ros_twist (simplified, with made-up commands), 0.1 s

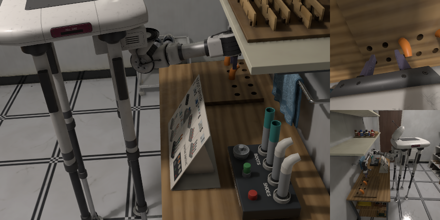R 709 175 157, -1 0 -100, 20 98 0, 54. Base. Camera 47 -1393 1091, 15 80 -58, 97 -23 -7

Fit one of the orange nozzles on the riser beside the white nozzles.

twist: {linear: {x: 0.064, y: 0.179, z: -0.050}, angular: {x: -0.04, y: -0.03, z: -0.01}}
gripper: {position: 0.054}
cmd_vel: {linear: {x: 0.000, y: 0.000}, angular: {z: 0.00}}
